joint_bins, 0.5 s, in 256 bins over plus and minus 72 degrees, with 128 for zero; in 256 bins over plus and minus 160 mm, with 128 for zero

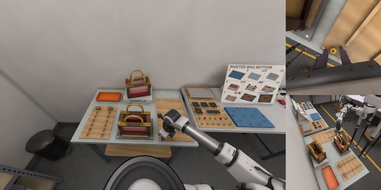R joints 94 82 -107 136 -108 84 -2, 532 -130 19, 0 0 -100, 72 -70 0, 34. Torso joints 676. Base. Camera 252 3 665, 72 3 -70, 4 -100 0

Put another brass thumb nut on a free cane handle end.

128 128 128 128 128 128 128 3 128 128 128 128
